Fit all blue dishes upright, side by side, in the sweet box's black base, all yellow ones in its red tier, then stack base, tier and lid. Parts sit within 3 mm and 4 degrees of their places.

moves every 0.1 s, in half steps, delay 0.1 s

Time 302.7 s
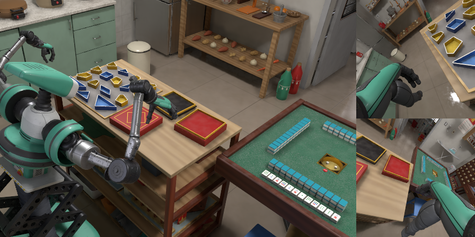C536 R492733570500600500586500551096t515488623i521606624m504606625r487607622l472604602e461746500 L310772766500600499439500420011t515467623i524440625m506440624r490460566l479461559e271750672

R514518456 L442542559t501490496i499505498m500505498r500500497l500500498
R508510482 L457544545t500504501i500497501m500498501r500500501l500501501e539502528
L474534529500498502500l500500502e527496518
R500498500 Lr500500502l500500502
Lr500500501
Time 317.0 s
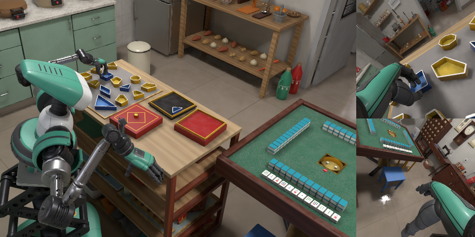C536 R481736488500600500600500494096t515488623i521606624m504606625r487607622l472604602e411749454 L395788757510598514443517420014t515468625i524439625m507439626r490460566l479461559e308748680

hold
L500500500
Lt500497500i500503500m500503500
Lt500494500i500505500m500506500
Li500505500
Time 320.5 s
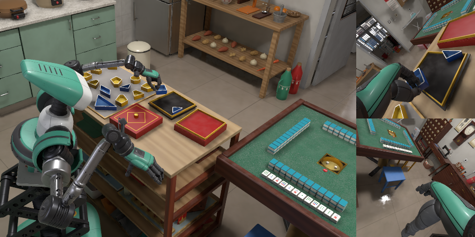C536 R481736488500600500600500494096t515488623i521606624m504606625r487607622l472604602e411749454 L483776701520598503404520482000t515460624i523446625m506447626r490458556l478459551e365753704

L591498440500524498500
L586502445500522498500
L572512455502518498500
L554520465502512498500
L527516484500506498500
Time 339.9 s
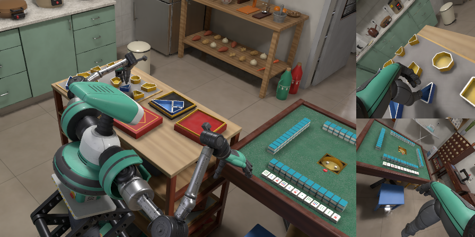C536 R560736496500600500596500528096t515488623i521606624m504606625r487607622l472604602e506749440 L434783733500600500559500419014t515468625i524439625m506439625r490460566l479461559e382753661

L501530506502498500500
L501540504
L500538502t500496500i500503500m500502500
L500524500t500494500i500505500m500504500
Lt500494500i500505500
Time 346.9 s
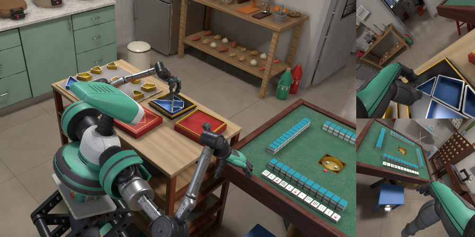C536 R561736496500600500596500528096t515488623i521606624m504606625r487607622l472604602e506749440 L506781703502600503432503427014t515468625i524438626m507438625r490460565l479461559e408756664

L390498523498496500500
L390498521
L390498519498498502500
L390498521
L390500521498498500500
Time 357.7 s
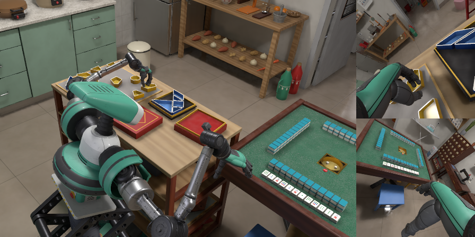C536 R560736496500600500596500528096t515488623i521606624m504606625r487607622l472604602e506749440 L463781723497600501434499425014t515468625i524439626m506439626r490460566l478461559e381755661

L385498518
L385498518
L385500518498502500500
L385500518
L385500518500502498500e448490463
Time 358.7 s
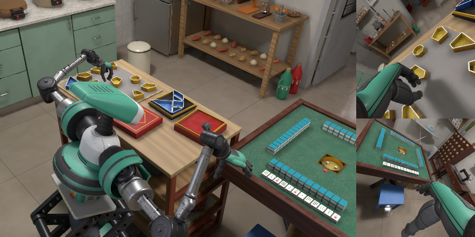C536 R560736496500600500596500528096t515488623i521606624m504606625r487607622l472604602e506749440 L403780732499600501433500426014t515468625i524439626m506439626r490460566l478461559e350747642

L385498518
L387500518500502500500
L389502517
L393504516
L407510513
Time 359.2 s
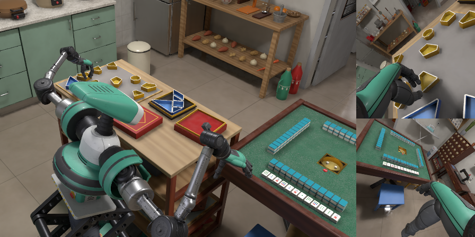C536 R560736496500600500596500528096t515488623i521606624m504606625r487607622l472604602e506749440 L374780737500600501431500427014t515468625i524439626m506439626r490460566l478461559e346746639

L427520511500502500500
L452520507
L478512503
hold
L500498500
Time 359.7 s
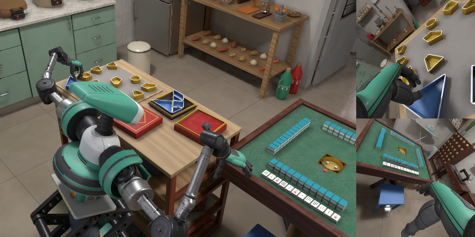C536 R560736496500600500596500528096t515488623i521606624m504606625r487607622l472604602e506749440 L360784739500600501431500428014t515468625i524439626m506439626r490460566l478461559e348748641

hold
L502504500498498500500
L502516500
L502526500498498500500
L500534500
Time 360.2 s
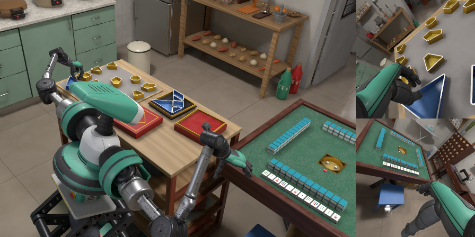C536 R560736496500600500596500528096t515488623i521606624m504606625r487607622l472604602e506749440 L361786739500600500431500427014t515468625i524439626m506439626r490460566l478461559e348748641

L500528500
L500514500
hold
hold
Lt500493500i500507500m500506500
hold
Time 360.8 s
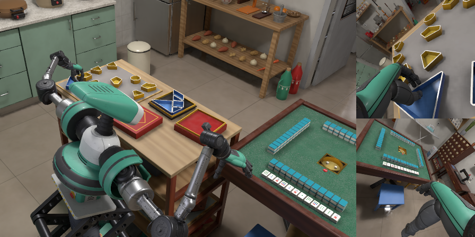C536 R560736496500600500596500528096t515488623i521606624m504606625r487607622l472604602e506749440 L361791739500600499432499427014t515468625i524439626m506439626r490460566l478461559e348749641

Lt500493499i500507499m500506499
Lt500493499i500506499m500506499
L500486500i499503499m500502499
L500458500t501489496i499505498m499503498r500500498l501500499
L518440496500494500500t502483494i498508497m499506497r500500497l501500497
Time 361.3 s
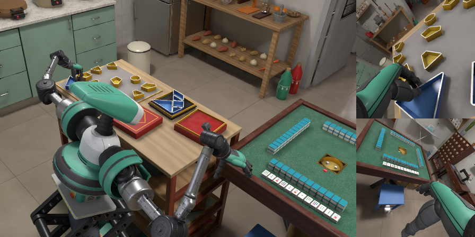C536 R560736496500600500596500528096t515488623i521606624m504606625r487607622l472604602e506749440 L361789739499600500432499427001t515461625i524446626m507445626r490460566l478461559e348748641

L547436489500484500500t502482493i498508497m499507497
L578448482498474500500i498508497m500508497r500500497l501500497
L599466477498466500500r500500497l501500498
L610484477498462500500l500500498
L612492476498460500500m499507496r500500497l500500498e500488498
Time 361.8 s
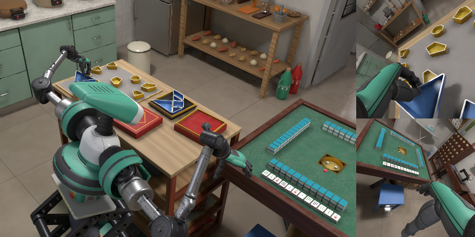C536 R560736496500600500596500528096t515488623i521606624m504606625r487607622l472604602e506749440 L378777735499600499448498415000t515460625i524447626m507445625r490460561l479460555e345744637

L613496476496460501500
L613496476496462499500r500499497l500499498
L613496476496462499500
L613496476498460498500
L613496476498460500500r500499498l500499498
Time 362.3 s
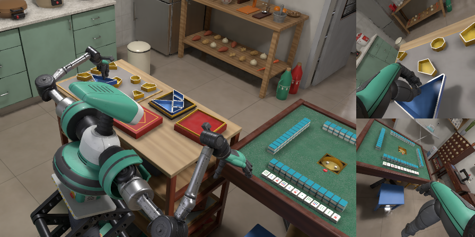C536 R560736496500600500596500528096t515488623i521606624m504606625r487607622l472604602e506749440 L407776729499600496480496402000t515460625i524447626m506446625r490459558l479459553e348742640

L613496476496460501500
L613498476496462499500
L613498474496462499500r499499499
L613498474496460499500
L613498474496460501500
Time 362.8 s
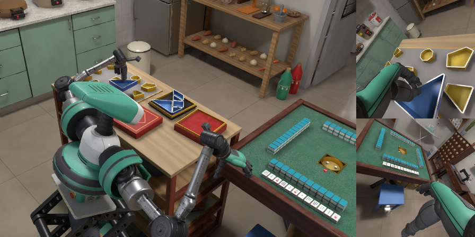C536 R560736496500600500596500528096t515488623i521606624m504606625r487607622l472604602e506749440 L436775723502600494515493401000t515460625i524447626m506446625r490458556l478459551e367752656

L613498474496462501500
L613496474496462501500e632510521
L613498474498462498500e620476511
L613496474498462498500e611444501
L609496475498462498500e608434489
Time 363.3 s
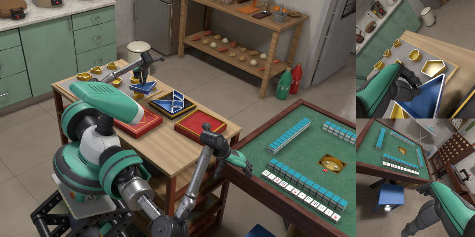C536 R561736496500600500596500528096t515488623i521606624m504606625r487607622l472604602e506749440 L466775716505600492548490413000t515460625i524447626m506445625r490458556l478459551e400757664

L603496476500464498500e610444479
L590504479500468500500e604466470
L572516483500474498500
L547518489500484498500
L519510496
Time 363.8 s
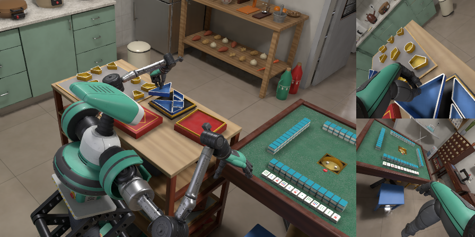C536 R561736496500600500596500528096t515488623i521606624m504606625r487607622l472604602e506749440 L489777711508599492571489430000t515460625i524447626m506445625r490458556l478459551e428745659

L502502498500498500500
hold
Lt503483494i498508497r500499500
L501502504498498498500
L502508510495494497500
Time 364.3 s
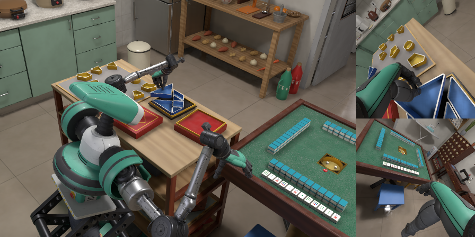C536 R560736496500600500596500528096t515488623i521606624m504606625r487607622l472604602e506749440 L490778711508599492572489431000t515460625i524447626m506445625r490458556l478459551e431746657

L502514510496492499500
L499516506
L500516502
L498516500
L502516498
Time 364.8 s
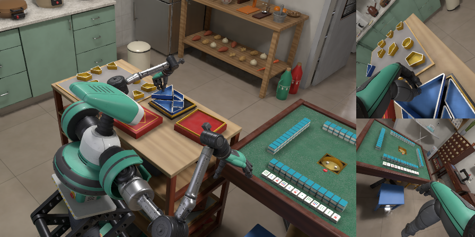C536 R561736496500600500596500528096t515488623i521606624m504606625r487607622l472604602e506749440 L491782712509599490575487435000t515460625i524447626m506445625r490457556l478459551e434747656

L506514492
L508512492
L505510495
L500512498
L498512500
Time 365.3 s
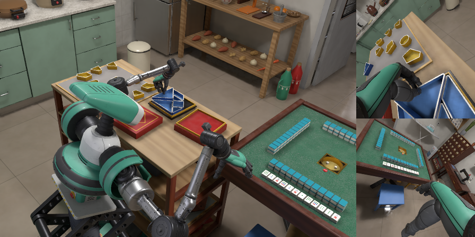C536 R561736496500600500596500528096t515488623i521606624m504606625r487607622l472604602e506749440 L492786711509599490575487435000t515460625i524447626m506445625r490457556l478459551e434749656

L498514502
L498514502
L498512502498502500500
hold
L500500500500500498500
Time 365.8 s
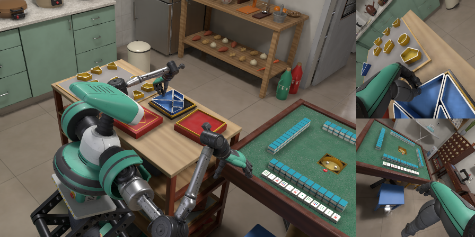C536 R561736496500600500596500528096t515488623i521606624m504606625r487607622l472604602e506749440 L491789712508599490574487434000t515460625i524447626m506445625r490457556l478459551e433750657

hold
L500500500500500500500
Lt502491497i499504498m500504498
Lt501500500i500500501m500501500
Lt500501500i500499500m500499500
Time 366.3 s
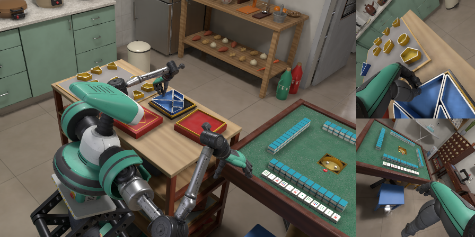C536 R560736496500600500596500528096t515488623i521606624m504606625r487607622l472604602e506749440 L492789712509599490574487434000t515460625i524447626m507445625r490457556l478459551e433750657

Lt500501500i500498500m500498500
Lt500502500i500498499m500498500
Lt500502500i500494500m500497500
Lt500507499i500493498m500494500r500502503l500500502
Lt500506499i500492497m500496500r501503504l500501503
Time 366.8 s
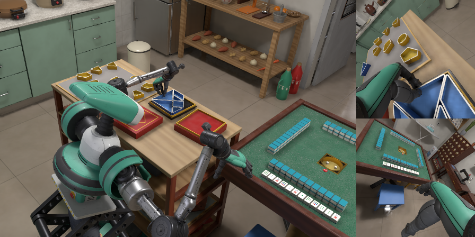C536 R560736496500600500596500528096t515488623i521606624m504606625r487607622l472604602e506749440 L492790712509599490574486434005t515464625i523446627m507442625r490457556l478459551e433750657

Lt500503499i501490499r500502506l501502506
Li500495500
L494486501i500499501l500500503
L488462501500502500500r500500502l500500502
L464450506502508500500r500500502l500500502
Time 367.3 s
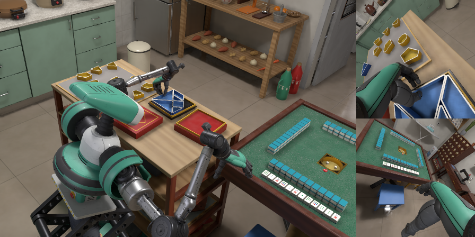C536 R561736496500600500596500528096t515488623i521606624m504606625r487607622l472604602e506749440 L491788712509599490574487434015t515468624i524438625m507439625r490460563l478460557e433750657

L431462514502514502500i500501500r500500502
L402480520502518502500r500500502e387500536
L388492522502522502500l501500501
L384498521502524502500
L385498518503524503500
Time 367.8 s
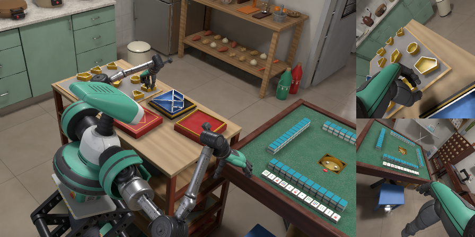C536 R560736496500600500596500528096t515488623i521606624m504606625r487607622l472604602e506749440 L470781716506599492563489423014t515468624i524439625m507439625r490460565l479461559e411749663

L384498514503524503500
L383498510502524502500
L381498509502524502500
L382498505502524502500
L383498500502524502500
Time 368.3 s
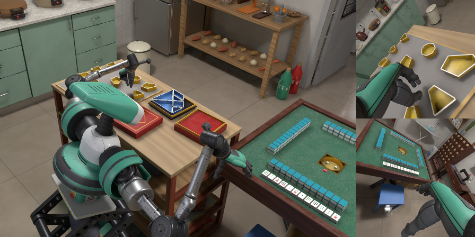C536 R560736496500600500596500528096t515488623i521606624m504606625r487607622l472604602e506749440 L439781719503600494545493411014t515468624i524439625m507439625r490460566l479461559e379751661

L382500496502524502500
L381500492504524501500
L382498488504524501500e400502422
L383498484504524501500e414506419
L383498484502524500500e423510415
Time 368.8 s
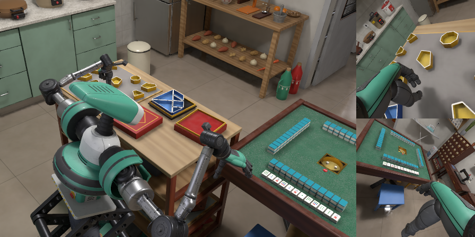C536 R560736496500600500596500528096t515488623i521606624m504606625r487607622l472604602e506749440 L409780717500600497525497403014t515468624i524439625m507439625r490460566l479461559e351750644

L385502481502522500500e433510413
L391502480504522499500e443512413
L405510481504520499500e455514420
L423520485502516500500e469514435
L450520489e482510459
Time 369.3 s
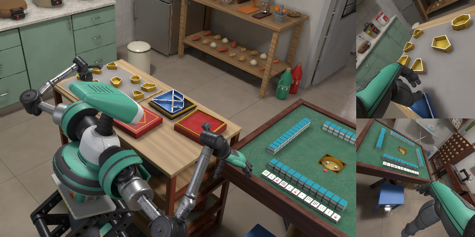C536 R560736496500600500596500528096t515488623i521606624m504606625r487607622l472604602e506749440 L382781712500600500506500400014t515468624i524439625m507439625r490460566l479461559e335754622

L476512495500504500500
hold
hold
hold
L501510496500498502500
L503522493
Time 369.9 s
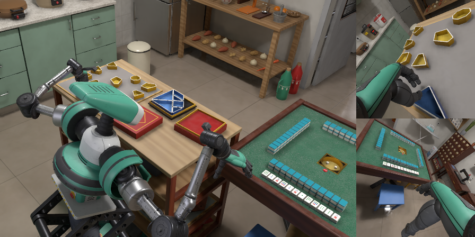C536 R560736496500600500596500528096t515488623i521606624m504606625r487607622l472604602e506749440 L377784711500600500502500400014t515468624i524439625m507439625r490460566l479461559e333755617

L501532494
L500534498
L500524500
hold
hold
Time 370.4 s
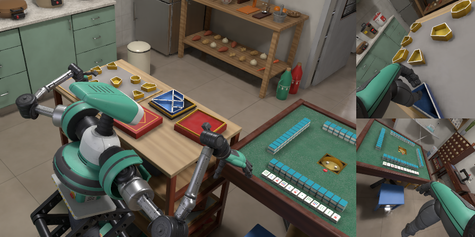C536 R560736496500600500596500528096t515488623i521606624m504606625r487607622l472604602e506749440 L377791710500600500503500400014t515468624i524439625m507439625r490460566l479461559e332755615

Lt500498500i500503500m500503500
Lt500496500i500505500m500505500
Li500505500
Lt500496500i500505500m500505500
Lt500496500i500505500m500505500
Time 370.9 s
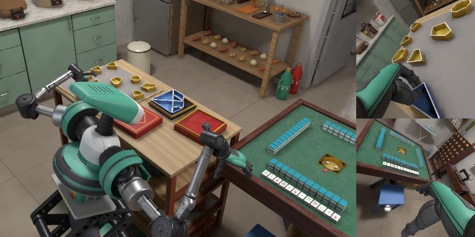C536 R560736496500600500596500528096t515488623i521606624m504606625r487607622l472604602e506749440 L378791710500600500503500400006t515465624i524443626m507443625r490460566l479461559e332755615

Li500506500m500505500
Lt500496500m500504500
Lt501497499i499502499m499502499
Lt501490496i498504497m499504497r500500498l500500498
Lt502484494i498506497m499506496r500500497
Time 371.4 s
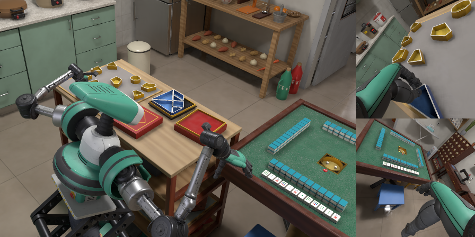C536 R560736496500600500596500528096t515488623i521606624m504606625r487607622l472604602e506749440 L378791710500600500503500400000t515463625i524448626m506447626r490460566l479461559e332755615

L500496500i498507497l501500497
L500472500m499507497r500500497
L504446499i498508497r500500497l501500498
L520426497500504500500l500500498e510496524
L540422495500508500500r500500497l500500498
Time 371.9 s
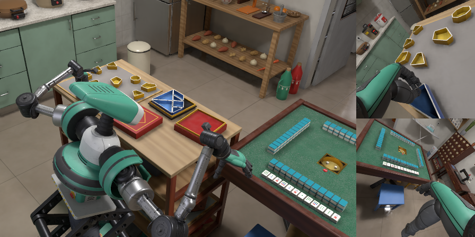C536 R560736496500600500596500528096t515488623i521606624m504606625r487607622l472604602e506749440 L378784710500600500503500400000t515461624i523448625m506448625r490460561l479460556e332754616

L570438494500510500500
L595460493498514500500r500499497l500499498
L609480491498516500500
L613492490500516500500
L613498490500516500500t501486495r500499498l500499498
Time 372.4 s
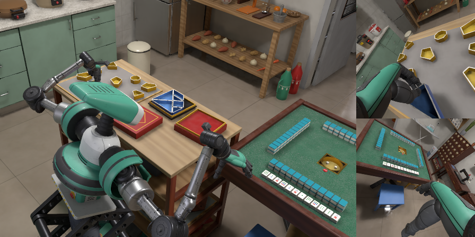C536 R560736496500600500596500528096t515488623i521606624m504606625r487607622l472604602e506749440 L400772709499600500492500400000t515461624i523448625m505448625r490459558l479459553e338752627

L611498491500516500500e547500563
L611496493500516500500
L611496493500516498500r499498499
L611500491500516500500
L611498491500516500500
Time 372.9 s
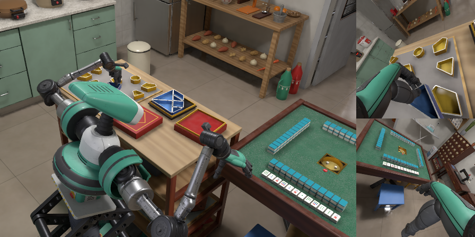C536 R560736496500600500596500528096t515488623i521606624m504606625r487607622l472604602e506749440 L429772707499600499478499403000t514461624i523448625m505448625r490458556l478459551e350750643

L613498490500516500500
L613496490500516498500
L611496491500516500500
L610498489500516500500
L610498489500518500500
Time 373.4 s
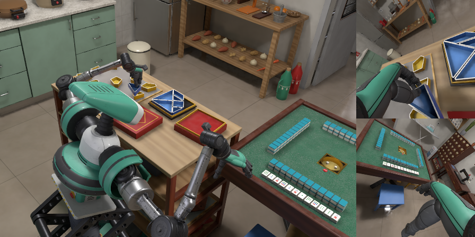C536 R560736496500600500596500528096t515488623i521606624m504606625r487607622l472604602e506749440 L458772704499600499464498407000t514461624i523448625m505448625r490457556l478459551e369750657

L611496491500518498500
L611496491502516498500
L611498491502516500500e589492514
L611498491500516500500
L611496491500516500500
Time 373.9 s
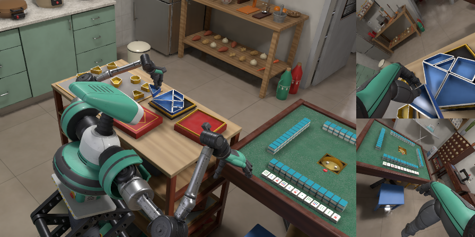C536 R560736496500600500596500528096t515488623i521606624m504606625r487607622l472604602e506749440 L487771702498600498450498413000t514461624i523448625m505448625r490457556l478459551e393750663

L610496489502516500500
L611496491502516500500
L611496491502516498500
L609498491502516498500
L605504492502514498500
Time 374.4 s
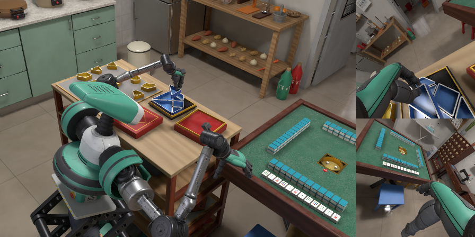C536 R560736496500600500596500528096t515488623i521606624m504606625r487607622l472604602e506749440 L516771700498600498438497422000t514461624i523448625m505448625r490457556l478459551e420748661

L597514492502514500500
L573528496502510500500
L549536497502506498500
L521528501
hold
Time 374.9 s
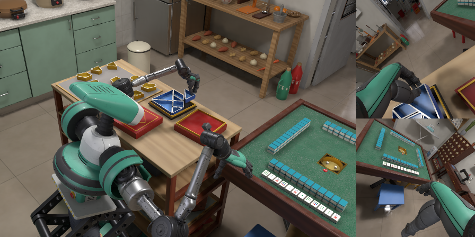C536 R561736496500600500596500528096t515488623i521606624m504606625r487607622l472604602e506749440 L535777698498600498431497428000t514461624i523448625m505448625r490457556l478459551e441747652

L498498502t500486495i499507497
hold
L500502500500502500500
L500514502502506500500
L501524504502510500500e491508506
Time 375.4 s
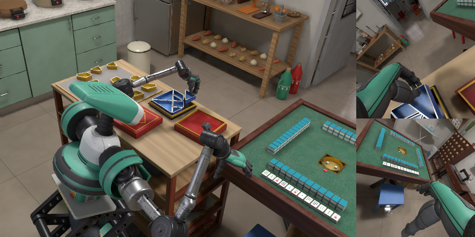C536 R561736496500600500596500528096t515488623i521606624m504606625r487607622l472604602e506749440 L536778698498600499430498428000t514461624i524448625m505448625r490457556l478459551e441748652

L501528504e493508506
L498522502e493508504
L494516499
L490510500
L492512500
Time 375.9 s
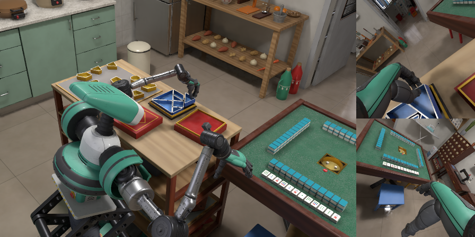C536 R561736496500600500596500528096t515488623i521606624m504606625r487607622l472604602e506749440 L535784699499600500427499431000t514461624i524448625m505448625r490457556l478459551e439750653

L496512501
L500514500
L500514500
L500514500
L502512500
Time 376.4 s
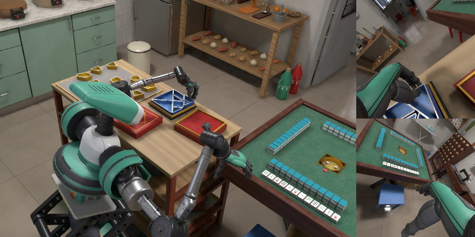C536 R561736496500600500596500528096t515488623i521606624m504606625r487607622l472604602e506749440 L534788699499600500427499431000t514461624i524448625m505448625r490457556l478459551e438752654

L502508500
hold
L500500500
hold
Lt501489496i498505498m500505497
Lt500496499i499502499m500502499
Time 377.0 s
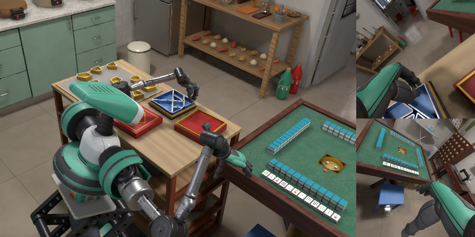C536 R560736496500600500596500528096t515488623i521606624m504606625r487607622l472604602e506749440 L535790699499600500428499431000t514461624i524448625m505448625r490457556l478459551e438753654

Lt500501500i500499500m500499500
Lt500501500i501499500
Lt500501500i501498500m500498500
Lt500502500i500497500m500497500
Lt500505500i500493500m500493500r500501501l500501501
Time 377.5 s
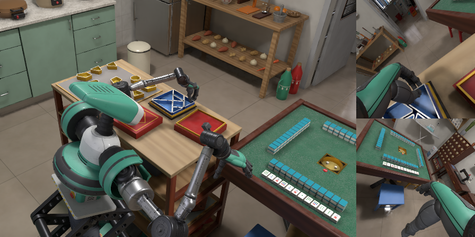C536 R560736496500600500596500528096t515488623i521606624m504606625r487607622l472604602e506749440 L535790699499600500427499431002t514464624i524446625m506446625r490457556l478459551e438753654

Lt501505500m500493500r500501502l501502503
Lt501503500i500495500r500502506l501502505
Lt501500500r500501504l501501503
L498496500r501503504l500500502
L494474501m501500500r500502503l500500502
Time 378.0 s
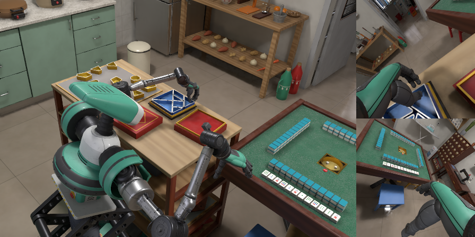C536 R560736496500600500596500528096t515488623i521606624m504606625r487607622l472604602e506749440 L535790699499600500427499431014t515468624i524439625m506439625r490459561l479461555e438753654

L483454508r500501503
L454454521r500500502
L424470536500498500500r500500502l500500502
L404486549500496500500r500499502
L397494552e409504531
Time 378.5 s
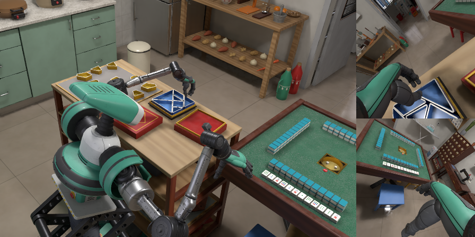C536 R561736495500600500596500528096t515488623i521606624m504606625r487607622l472604602e506749440 L526782703499600500428499431014t515468624i524439625m507439625r490461564l478461557e431751658

L395498553500496500500r500499501l501500501e407502525
L397498550e414504518
L397500550498496500500e418506511
L397498550498496500500e426504507
L397500550498496500500e427502503
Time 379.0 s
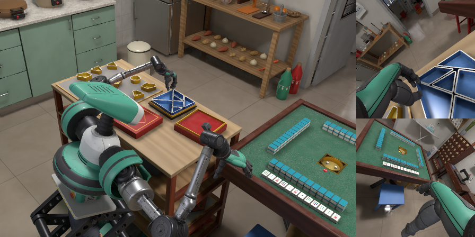C536 R560736496500600500596500528096t515488623i521606624m504606625r487607622l472604602e506749440 L500781716499600500430500428014t515468624i524439625m507439625r490460566l479461559e408752664

L397498550500496500500
L397498550500496500500
L397498550
L395500551500496500500
L395500553500496500500
